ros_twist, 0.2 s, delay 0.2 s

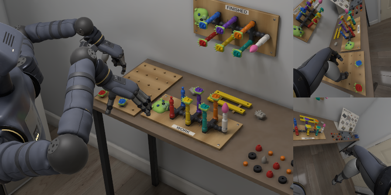R 432 -88 325, 0 0 -100, 100 0 0, 96, tips 15 -12 123, 21 106 124, 4 106 125, -13 107 122, -28 104 102. L 379 399 155, 0 0 -100, -98 17 0, 27, tips 15 -18 124, 15 -76 125, 6 -44 74, -10 -40 66, -21 -39 59. Base. Camera 485 -1261 1205, 1 81 -58, 100 -5 -7

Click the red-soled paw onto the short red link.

right_twist: {linear: {x: 0.000, y: 0.000, z: 0.000}, angular: {x: 0.00, y: 0.00, z: 0.00}}
right_gripper: {position: 0.096}
right_thumb: {thumb_x: 0.000, thumb_y: 0.000, thumb_z: 0.000}
right_index: {index_x: 0.000, index_y: 0.000, index_z: 0.000}
right_middle: {middle_x: 0.000, middle_y: 0.000, middle_z: 0.000}
right_ring: {ring_x: 0.000, ring_y: 0.000, ring_z: 0.000}
right_little: {little_x: 0.000, little_y: 0.000, little_z: 0.000}
left_twist: {linear: {x: -0.112, y: 0.048, z: -0.144}, angular: {x: -0.01, y: 0.02, z: -0.58}}
left_gripper: {position: 0.027}
left_thumb: {thumb_x: 0.000, thumb_y: 0.000, thumb_z: 0.000}
left_index: {index_x: 0.000, index_y: 0.000, index_z: 0.000}
left_middle: {middle_x: 0.000, middle_y: 0.000, middle_z: 0.000}
left_ring: {ring_x: 0.000, ring_y: 0.000, ring_z: 0.000}
left_little: {little_x: 0.000, little_y: 0.000, little_z: 0.000}
cmd_vel: {linear: {x: 0.000, y: 0.000}, angular: {z: 0.00}}
